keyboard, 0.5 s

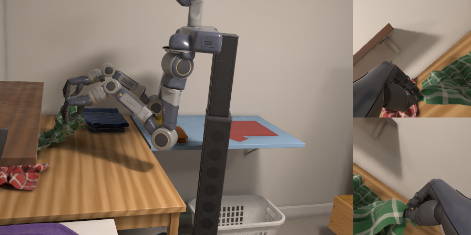R -482 471 1860, -39 91 -11, -88 -40 -26, 0, tips 14 40 125, 20 53 126, 2 50 126, -13 46 122, -28 49 109. L -415 497 1605, -36 93 -4, 93 36 11, 0, tips 15 -36 125, 21 -50 125, 2 -50 125, -13 -47 122, -27 -49 109. Base. Camera 1493, 2 27 96, 100 -9 0

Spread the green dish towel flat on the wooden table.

R> d10 r28 s2 k1 e3 j4 L> d9 r44 s42 k1 j6
